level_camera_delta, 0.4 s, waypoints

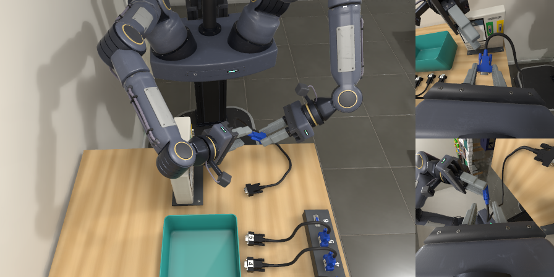R 65 654 501, 70 43 58, -41 90 -17, 36. L 129 683 522, -84 52 -11, 2 24 97, 33. Camera 1632, -3 79 61, 100 4 0

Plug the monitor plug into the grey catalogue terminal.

R509506495497495497500 L503497505500503501467
